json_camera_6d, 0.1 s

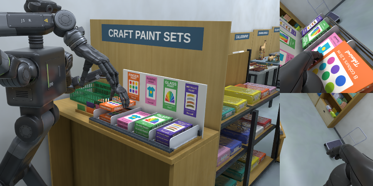R -140 -30 899, -2 96 26, 99 5 -13, 96, tips 15 -12 123, 21 106 124, 4 106 125, -13 107 122, -28 104 102. L -140 70 1659, -2 97 25, -72 -19 66, 96, tips 15 16 120, 21 -113 120, 4 -112 122, -12 -112 119, -29 -105 102. Base. Camera 613, 2 -97 -26
{"right": {"position": [-0.140, -0.030, 0.899], "rotation": [0.140, -0.258, 0.956, 0.990, 0.052, -0.131], "gripper": 0.096, "thumb": [0.015, -0.012, 0.123], "index": [0.021, 0.106, 0.124], "middle": [0.004, 0.106, 0.125], "ring": [-0.013, 0.107, 0.122], "little": [-0.028, 0.104, 0.102]}, "left": {"position": [-0.140, 0.070, 1.659], "rotation": [-0.689, 0.164, -0.706, -0.724, -0.189, 0.663], "gripper": 0.096, "thumb": [0.015, 0.016, 0.120], "index": [0.021, -0.113, 0.120], "middle": [0.004, -0.112, 0.122], "ring": [-0.012, -0.112, 0.119], "little": [-0.029, -0.105, 0.102]}, "base": [0.000, 0.000, 0.000]}

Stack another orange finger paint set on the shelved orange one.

{"right": {"position": [-0.140, -0.031, 0.899], "rotation": [0.140, -0.258, 0.956, 0.990, 0.053, -0.131], "gripper": 0.096, "thumb": [0.015, -0.012, 0.123], "index": [0.021, 0.106, 0.124], "middle": [0.004, 0.106, 0.125], "ring": [-0.013, 0.107, 0.122], "little": [-0.028, 0.104, 0.102]}, "left": {"position": [-0.141, 0.082, 1.663], "rotation": [-0.685, 0.169, -0.709, -0.728, -0.178, 0.662], "gripper": 0.096, "thumb": [0.013, 0.003, 0.123], "index": [0.021, -0.101, 0.124], "middle": [0.005, -0.107, 0.123], "ring": [-0.012, -0.106, 0.121], "little": [-0.029, -0.105, 0.102]}, "base": [0.000, 0.000, 0.000]}
